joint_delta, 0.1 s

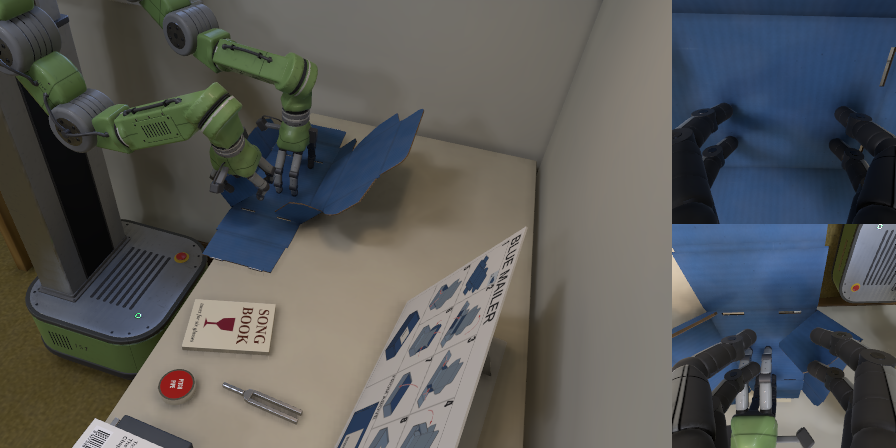R joints 4 15 9 91 91 -152 -109, 519 -126 87, 1 42 -91, -100 0 -1, 50, tips 19 -33 147, 18 33 146, -18 32 146, -18 -33 147. L joints -19 20 29 47 39 -117 -31, 569 26 17, 1 -1 -100, 0 100 -1, 96, tips 18 56 146, 18 -57 147, -18 -56 147, -18 56 147. Torso joints 691. Base. Camera 922 -951 802, -18 72 -67, 95 30 6

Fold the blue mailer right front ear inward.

R534456558541539429573501i500500500m500501501r500500500 L500501491496495509495485t500500500i500506501m500500500r500494501 B500500500
